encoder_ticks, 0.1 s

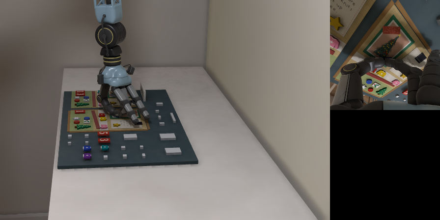R joints -31 78 -6 101 64 2 22, 573 213 872, 4 -6 -100, 55 -83 7, 0, tips 0 -13 158, 30 120 161, 0 8 160, -30 124 157. Torso joints 903. Camera 249 -1532 1542, 26 90 -34, 96 -27 3
1701,2935,1974,3196,2773,2075,2298,0,0,-13,158,30,120,161,0,8,160,-30,124,157,903

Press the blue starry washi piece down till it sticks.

1702,2947,1977,3185,2772,2072,2299,0,0,-13,157,30,123,158,0,6,160,-30,122,159,903
